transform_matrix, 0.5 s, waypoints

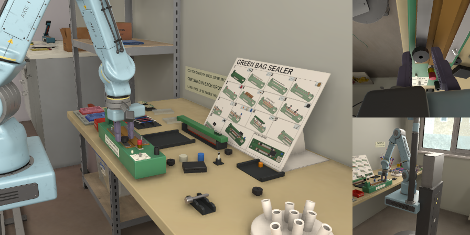R 374 -54 81, 0 0 -100, 98 19 0, 30. Base. Camera 79 -977 417, 44 85 -28, 89 -46 0
matrix: -0.195 0.981 -0.002 0.374 0.981 0.195 -0.004 -0.054 -0.004 -0.002 -1.000 0.081; gripper: 0.030
base: 0.000 0.000 0.000

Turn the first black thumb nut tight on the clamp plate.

matrix: -0.820 0.572 0.000 0.382 0.572 0.820 0.000 -0.061 0.000 0.000 -1.000 0.081; gripper: 0.000
